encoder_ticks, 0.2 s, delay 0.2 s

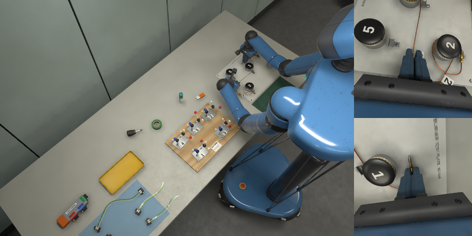R joints 15 26 64 0 -90 79, 572 -352 18, 0 0 -100, 100 -7 0, 5. L joints -28 19 63 46 -65 103, 492 -162 25, 0 -73 -68, -100 0 0, 7. Torso joints 745. Base. Camera -32 870 1608, 35 -33 -88, -72 -70 -3
2223,2346,2771,2045,1026,2943,5,1735,2269,2760,2570,1313,3224,7,745,0,0,2048

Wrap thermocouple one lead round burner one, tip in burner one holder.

2200,2341,2780,2045,1024,2653,0,1723,2279,2745,2569,1325,3229,0,745,0,0,2048
